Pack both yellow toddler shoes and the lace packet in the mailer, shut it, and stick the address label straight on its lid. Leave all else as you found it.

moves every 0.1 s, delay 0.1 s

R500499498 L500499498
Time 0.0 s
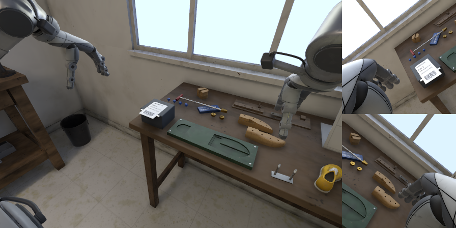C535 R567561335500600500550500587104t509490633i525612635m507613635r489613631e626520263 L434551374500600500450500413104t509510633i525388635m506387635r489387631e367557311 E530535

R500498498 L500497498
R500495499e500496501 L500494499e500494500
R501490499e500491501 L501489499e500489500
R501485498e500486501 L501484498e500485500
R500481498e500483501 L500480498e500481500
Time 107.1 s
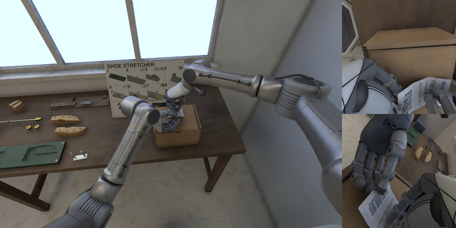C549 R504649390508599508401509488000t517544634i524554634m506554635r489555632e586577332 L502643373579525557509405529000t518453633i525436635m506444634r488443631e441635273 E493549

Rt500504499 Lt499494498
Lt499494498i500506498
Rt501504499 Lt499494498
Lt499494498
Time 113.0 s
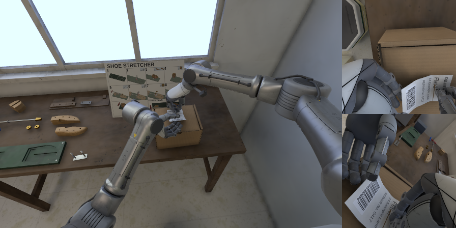C549 R505650389508599507401509488000t517544634i524556635m506554635r489555632e586577332 L504642367576524561507405529018t516466634i525430635m507433636r488433631e443638267 E493549

L500499497
L500499495i500503500
L501499492e505502495
L501499492e506502494
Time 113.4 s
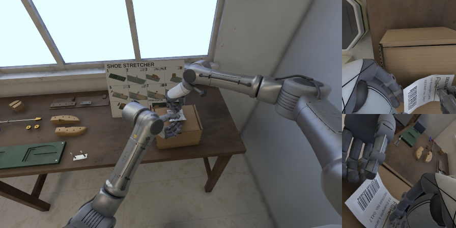C549 R505650389508599507401508488000t518544634i524556635m506554635r489555632e586577332 L504641366576524561507405529017t516466634i524433636m507433636r488433631e443638266 E493549

L501498492
L500498492
L500499493
L500499496
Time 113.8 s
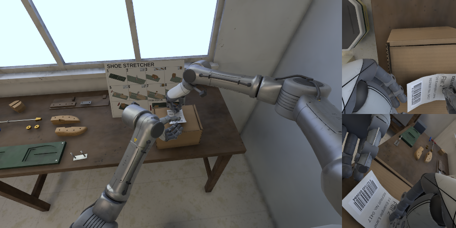C549 R505650389508599507401508488000t518544634i524556635m506554635r489555632e586577332 L505641363576524561507405529016t516466634i524433636m507433636r488433631e445639264 E493549

L500499498
hold
hold
R499501504 L491490498t500502500i500497500m500497500r500497500
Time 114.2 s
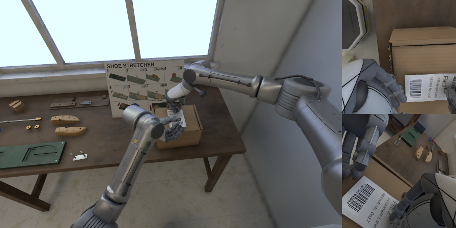C549 R505650389508599507401508488000t518544634i524556635m506554635r489555632e586577332 L505641362576524561507405529016t516466634i524433636m507433636r488433631e445639263 E493549

R498501508500499500500 L482482496t499506500i500494500m500494500r500494500
R498501510500498500500 L469482492t499509500i500491500m500491500r500491500
R498501507t501503499 L459488488t499509500i500491500m500491500r500491500
R500502496 L454492486e473504490
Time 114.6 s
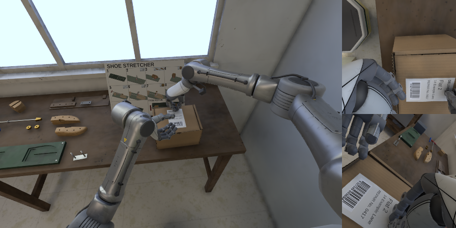C549 R504650392507600507401508486000t517544634i524555635m506554635r489555632e583577333 L496636360575524561507405529031t515473635i524426636m507426636r488425631e442639263 E493549

R502502486 L453494485e470503489
R503502479 L453494485e471503489
R504502478 L453494484e462500489
R504503478i500501500 L453495485e454497489
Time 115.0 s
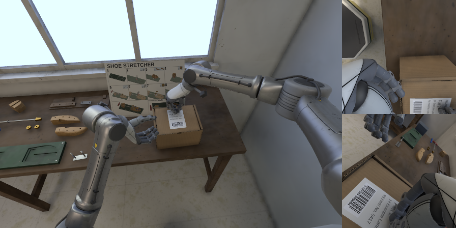C549 R505650387507599507401508486000t517544634i524555635m506554635r489555632e586577332 L477633354575524561507405529039t514477634i524422636m507422636r488421631e431641258 E493549

R504503478 L455495486e458496488
R503503478 L462496488e474497489
R504503478i501501500 L472496491e491500493
R504503478 L486498494e500501497
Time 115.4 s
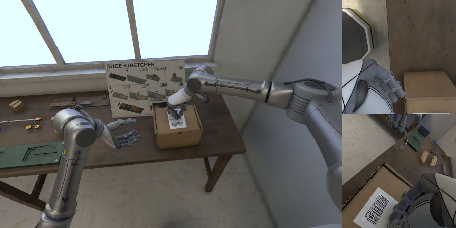C549 R506651379507599508401508486000t517544634i524556635m506554635r489555632e593578329 L461631349575524561507405529039t514477634i524422636m507421636r488421631e417640252 E493549

R505503478 L496499497
R504503479
R503503480e509498496 L500499500
R502502486t501505498i500499500e505499498
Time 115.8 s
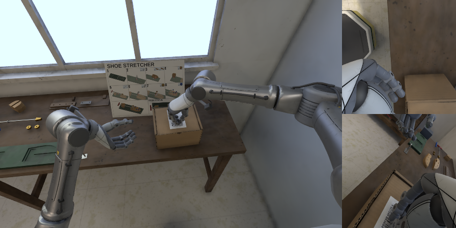C549 R507651371507599508401508486000t517544634i525555634m506554635r489555632e598578326 L458631348576524561507405529039t514477634i524422636m507421636r488421631e416641251 E493549

Rt502509497i499497499m500498499
R501502497t502510497i499496499
Rt501511497
Rt501510497
Rt501510497
Rt501510496
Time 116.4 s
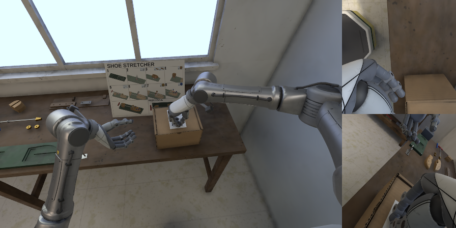C549 R507651369507599507401508486000t518545634i524555635m507554635r489555632e600578326 L458631348576524561507405529039t514477634i524422636m507421636r488421631e416640251 E493549

Rt501510496 L501500499
Rt500503499i500500501m500500499
Rt500502499i500501500
hold
hold
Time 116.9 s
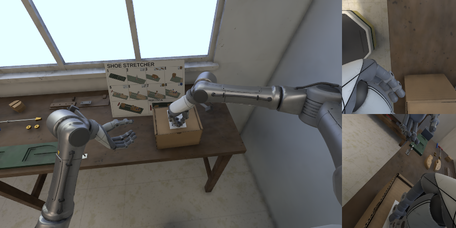C549 R507651369507599507401508486000t517544634i524555635m507554634r489555632e600578326 L458631348576524561507405529039t514477634i524422636m507421636r488421631e416641251 E493549

R501488499t500500499i501503501m500502501r500502500
R502473499t499491500i501512502m500510501r500509500
R512461500t497481500i501517501m500521501r500522501
R525460500t497479500i500520500m500517500r500517500
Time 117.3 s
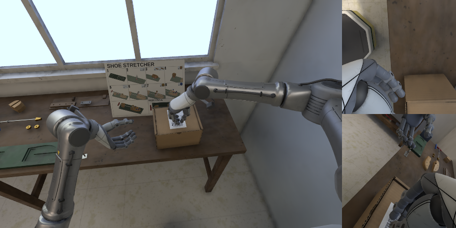C549 R508644369507599507401508486006t517540634i525563636m507560635r489561632e601575326 L458631348576524561507405529039t514477634i524422636m507421636r488421631e416640251 E493549

R539466502t498486500m500514500r500509499
R548475502r500506499
R552480502t500499500i500501500
R550481503e526479483
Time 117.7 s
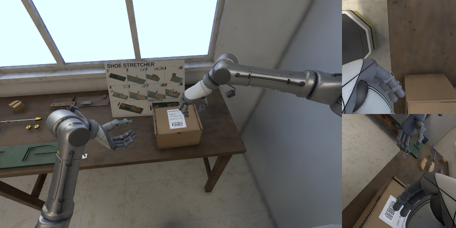C549 R524631370507599508401508486040t514522634i525579636m507578635r489577631e612566321 L458631348576524561507405529039t514477634i524422636m507421636r488421631e416641251 E493549

R542484502
R532487501
R517493500
R506496500
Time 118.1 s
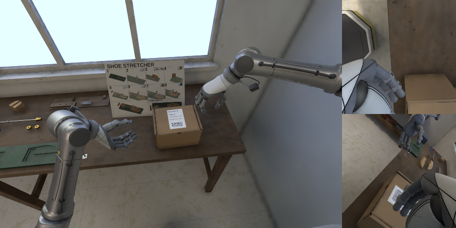C549 R540626371507599507401508486040t514523634i525579636m507578635r489579631e622559314 L458631348576524561507405529039t514477634i524422636m507421636r488421631e416641251 E493549

hold
hold
hold
hold
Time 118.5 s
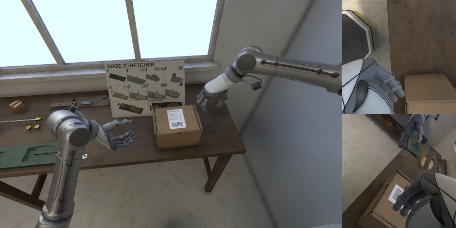C549 R541626371507599507401508486040t514523634i525579636m507578635r489579631e623558314 L458631348576524561507405529039t514477634i524422636m507421636r488421631e416641251 E493549

hold
hold
hold
hold
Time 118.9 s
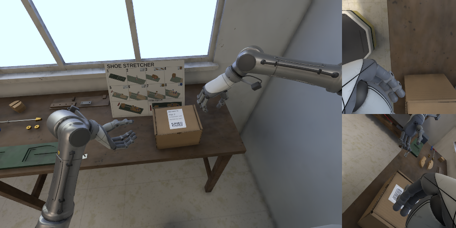C549 R541626371507599507401508486040t514523634i525579636m507578635r489579631e623558314 L458631348576524561507405529039t514477634i524422636m507421636r488421631e416641251 E493549

hold
hold
hold
hold
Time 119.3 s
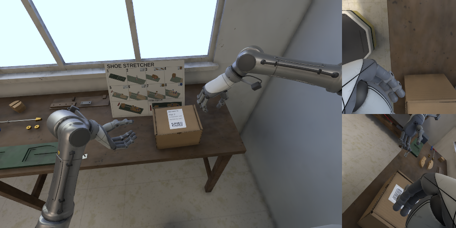C549 R541626371507599507401508486040t514523634i525579636m507578635r489579631e623558314 L458631348576524561507405529039t514477634i524422636m507421636r488421631e416641251 E493549

done
